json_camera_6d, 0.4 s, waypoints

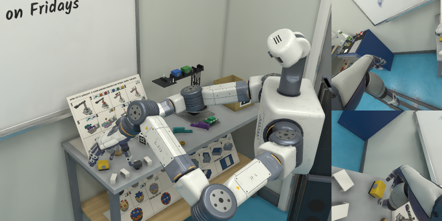R -278 214 1640, -9 66 75, -97 10 -20, 36, tips 15 11 124, 15 82 126, 6 43 74, -10 40 66, -21 39 59. L -166 158 1171, -1 87 48, 99 9 -14, 96, tips 15 12 123, 21 -106 124, 4 -106 125, -13 -107 122, -28 -104 102. Base. Camera 1039, 1 -87 -48
{"right": {"position": [-0.278, 0.214, 1.640], "rotation": [0.207, 0.745, -0.635, -0.974, 0.099, -0.202], "gripper": 0.036, "thumb": [0.015, 0.011, 0.124], "index": [0.015, 0.082, 0.126], "middle": [0.006, 0.043, 0.074], "ring": [-0.010, 0.040, 0.066], "little": [-0.021, 0.039, 0.059]}, "left": {"position": [-0.166, 0.158, 1.171], "rotation": [0.164, -0.476, 0.864, 0.986, 0.089, -0.138], "gripper": 0.096, "thumb": [0.015, 0.012, 0.123], "index": [0.021, -0.106, 0.124], "middle": [0.004, -0.106, 0.125], "ring": [-0.013, -0.107, 0.122], "little": [-0.028, -0.104, 0.102]}, "base": [0.000, 0.000, 0.000]}

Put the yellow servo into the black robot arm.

{"right": {"position": [-0.279, 0.230, 1.650], "rotation": [0.208, 0.745, -0.634, -0.974, 0.099, -0.203], "gripper": 0.033, "thumb": [0.015, 0.013, 0.124], "index": [0.015, 0.081, 0.126], "middle": [0.006, 0.043, 0.074], "ring": [-0.010, 0.040, 0.066], "little": [-0.021, 0.039, 0.059]}, "left": {"position": [-0.166, 0.158, 1.171], "rotation": [0.164, -0.476, 0.864, 0.986, 0.089, -0.138], "gripper": 0.096, "thumb": [0.015, 0.012, 0.123], "index": [0.021, -0.106, 0.124], "middle": [0.004, -0.106, 0.125], "ring": [-0.013, -0.107, 0.122], "little": [-0.028, -0.104, 0.102]}, "base": [0.000, 0.000, 0.000]}
